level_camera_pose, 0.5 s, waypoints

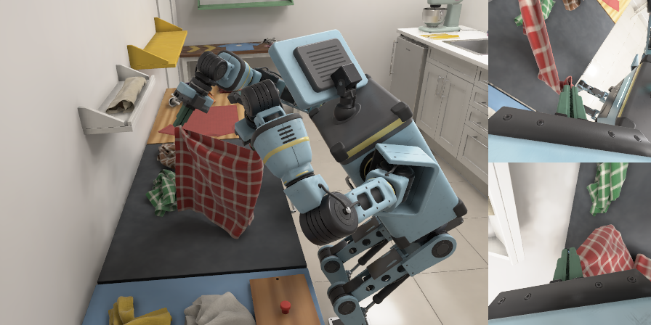R -224 459 1147, -56 80 -23, 67 60 44, 2. L 15 460 983, -5 82 57, 85 -27 45, 3. Base. Camera 1600, -2 46 89, 100 4 0
R444615537444580477567560544002 L504615496495582557585473545003 B500500500

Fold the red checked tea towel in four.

R444615537444580477567560544000 L504615496495582557585474545004
